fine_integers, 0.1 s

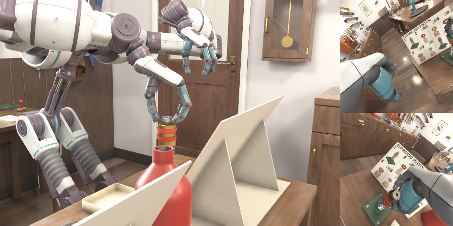R 678 -249 211, 0 0 -100, 93 37 0, 36, tips 21 30 153, 34 86 155, 9 86 154. L 566 127 308, 0 0 -100, -100 -1 0, 57, tips 21 -20 153, 30 -96 155, 6 -97 155. Base. Camera 1177 -997 408, -53 82 -20, 84 55 1
67765,-24897,21123,-17553,-26031,-14,3581,2138,2959,15288,3387,8555,15450,873,8606,15436,56599,12732,30805,-22324,22088,-12,5663,2135,-1951,15337,3012,-9632,15467,625,-9677,15455,0,0,0

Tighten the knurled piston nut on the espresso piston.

67774,-24899,21118,-17438,-26111,-7,2699,2138,3304,15288,3387,8024,15451,873,8075,15437,56605,12726,30806,-22323,22089,-10,5698,2127,-1901,15336,3013,-9673,15491,629,-9719,15449,-11,-5,-1
